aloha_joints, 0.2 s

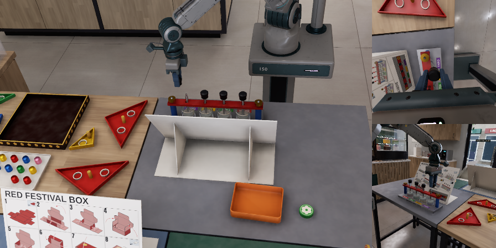R joints 22 33 -32 95 20 58 28, 431 -373 181, -1 1 -100, -100 -1 1, 28. Torso joints 527. Base. Camera 1676 5 1202, -69 -21 -69, -19 98 -10
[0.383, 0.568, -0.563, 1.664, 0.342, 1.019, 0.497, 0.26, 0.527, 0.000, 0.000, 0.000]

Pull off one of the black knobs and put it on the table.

[0.478, 0.628, -0.540, 1.680, 0.379, 0.945, 0.396, 0.17, 0.527, 0.000, 0.000, 0.000]
